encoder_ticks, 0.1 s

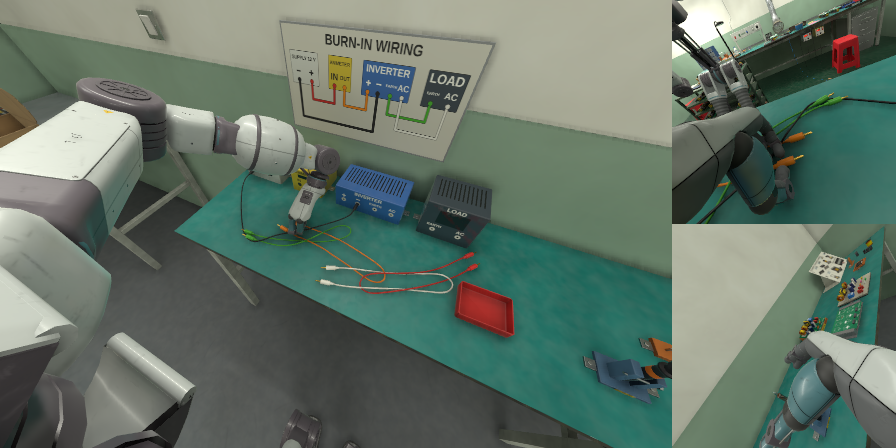R joints -7 10 70 144 71 -58 70, 361 -541 302, 87 45 -19, 43 -89 -13, 119, tips 21 -14 152, 30 130 154, 6 130 155. L joints 108 50 -113 90 -72 94 49, 583 368 -1, -3 17 -98, 99 16 0, 6, tips 24 -39 133, 27 -77 135, 9 -55 93. Torso joints 468. Base. Head 26 51. Camera 191 33 623, 57 28 -77, 44 -90 0
1974,2156,2845,3689,2852,1384,2842,119,21,-14,152,30,130,154,6,130,155,3275,2622,765,3071,1224,3115,2610,6,24,-39,133,27,-77,135,9,-55,93,468,0,0,2048,2343,2625

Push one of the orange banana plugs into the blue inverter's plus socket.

1974,2156,2844,3689,2851,1384,2842,119,21,-14,152,30,130,154,6,130,155,3273,2621,765,3068,1223,3114,2608,6,24,-40,133,26,-77,135,9,-54,92,468,0,0,2048,2343,2625
